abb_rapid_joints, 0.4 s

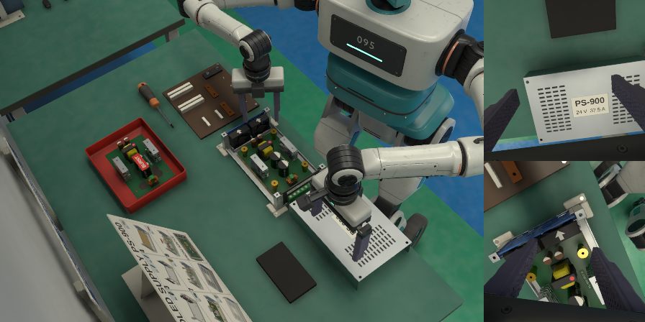R joints 83 54 -76 134 -87 99 39, 321 -194 99, 0 0 -100, -64 77 0, 74. L joints 110 34 -103 83 -73 91 -147, 519 191 169, 0 0 -100, -25 -97 0, 128. Torso joints 304. Base. Camera 1035 475 1267, -40 -43 -81, -65 75 -8
T_ROB_R: MoveAbsJ [83.4,54.3,-76.2,133.9,-87.1,98.6,39.4], vmax, fine, tool0;
T_ROB_R: g_MoveTo 74.0;
T_ROB_L: MoveAbsJ [110.5,34.1,-103.1,83.3,-73.1,90.9,-147.1], vmax, fine, tool0;
T_ROB_L: g_MoveTo 127.6;
Set_torso [304.4];
Set_base [0.0,0.0,0.0];

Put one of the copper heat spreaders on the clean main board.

T_ROB_R: MoveAbsJ [79.8,74.4,-72.5,137.1,-86.3,97.2,-21.4], vmax, fine, tool0;
T_ROB_L: MoveAbsJ [110.3,34.2,-103.2,83.5,-73.2,90.7,-147.0], vmax, fine, tool0;
